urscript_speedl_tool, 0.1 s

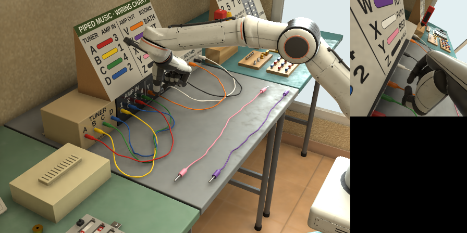R -41 733 1370, -17 98 11, 56 0 83, 0, tips 23 52 155, 26 82 157, 9 63 92, -14 58 82, -31 58 75. Base. Camera 800, 0 52 85, 100 0 0

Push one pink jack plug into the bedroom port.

speedl(in_tool([-0.134, 0.204, -0.027, -0.15, -0.01, 0.99]), a=5)
rq_move(242)
set_thumb([0.000, 0.000, 0.000])
set_index([0.000, 0.000, 0.000])
set_middle([-0.005, 0.002, 0.009])
set_ring([-0.003, 0.002, 0.019])
set_little([-0.003, -0.008, 0.018])
set_base([0.000, 0.000, 0.00])
